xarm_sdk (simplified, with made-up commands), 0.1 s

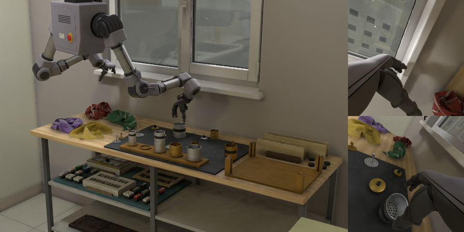R 470 -256 127, 0 1 -100, 17 98 1, 84, tips 14 -3 125, 25 96 126, 5 96 126, -11 40 66, -27 38 59. L 380 337 286, 21 56 -80, -94 -10 -31, 96, tips 15 12 123, 26 -105 124, 5 -106 125, -16 -106 122, -40 -102 103. Base. Camera -1397 -2357 970, 63 72 -28, 76 -65 1
right.set_servo_cartesian([469.8, -255.9, 127.4, 179.6, -0.3, 170.0])
right.set_gripper_position(746)
right.move_thumb(14.5, -2.9, 124.6)
right.move_index(25.0, 96.3, 125.5)
right.move_middle(5.0, 96.3, 125.7)
right.move_ring(-11.3, 40.4, 65.9)
right.move_little(-27.1, 37.6, 59.2)
left.set_servo_cartesian([380.5, 337.5, 285.6, -158.7, 30.2, -72.9])
left.set_gripper_position(850)
left.move_thumb(15.0, 12.0, 123.1)
left.move_index(25.9, -105.4, 124.4)
left.move_middle(5.0, -106.2, 125.3)
left.move_ring(-16.1, -106.3, 121.7)
left.move_little(-39.7, -102.0, 103.2)
base.move(0.0, 0.0, 0.0)

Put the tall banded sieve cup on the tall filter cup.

right.set_servo_cartesian([470.2, -255.9, 125.9, 179.7, -0.1, 170.0])
right.move_thumb(14.6, -2.9, 124.7)
right.move_index(25.2, 96.5, 125.5)
right.move_middle(5.0, 96.4, 125.7)
right.move_ring(-11.5, 40.4, 66.0)
right.move_little(-27.1, 37.6, 58.9)
left.set_servo_cartesian([380.2, 337.3, 285.4, -158.8, 30.2, -72.9])
base.move(0.0, -0.2, 0.0)
